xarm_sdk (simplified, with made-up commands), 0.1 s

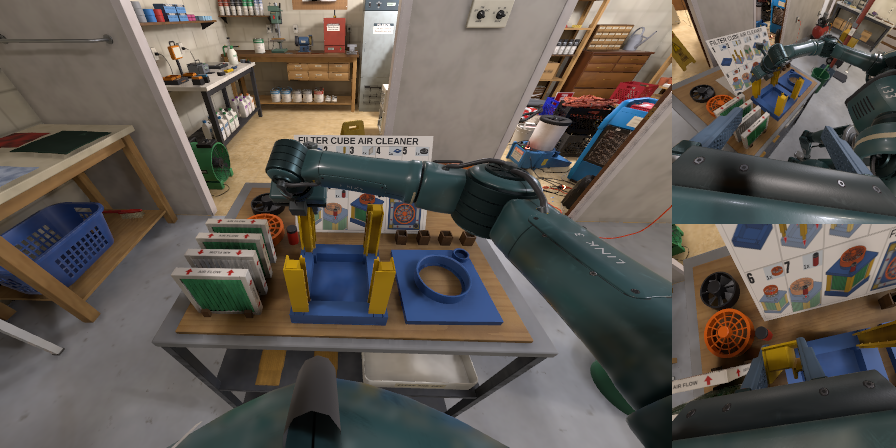R 580 37 192, 53 -5 -85, -11 -99 -1, 36. L 298 340 464, 33 -79 -52, -92 -40 1, 110. Base. Head -4 41. Camera 113 -6 549, 75 -5 -66, -7 -100 0
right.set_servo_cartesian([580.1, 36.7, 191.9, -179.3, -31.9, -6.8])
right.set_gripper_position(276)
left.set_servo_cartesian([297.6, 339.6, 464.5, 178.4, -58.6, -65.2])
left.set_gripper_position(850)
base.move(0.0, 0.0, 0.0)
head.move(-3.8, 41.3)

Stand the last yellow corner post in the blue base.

right.set_servo_cartesian([580.1, 36.6, 176.9, -179.2, -32.0, -6.8])
right.set_gripper_position(230)
left.set_servo_cartesian([297.7, 339.6, 464.4, 178.4, -58.6, -65.2])
base.move(-0.1, 0.3, 0.0)
